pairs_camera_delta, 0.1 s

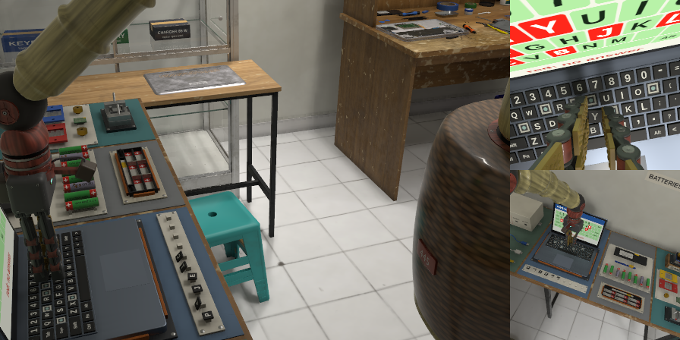R -325 150 935, 0 88 48, -17 -47 87, 15. Base. Camera 628, 1 -88 -47

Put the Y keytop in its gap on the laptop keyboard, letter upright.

position x=-10 y=+8 z=-3 rotation rx=+0.1 ry=-7.1 rz=-3.3 grip=-6 | base forward=+0 left=+0 turn_left=+0.0
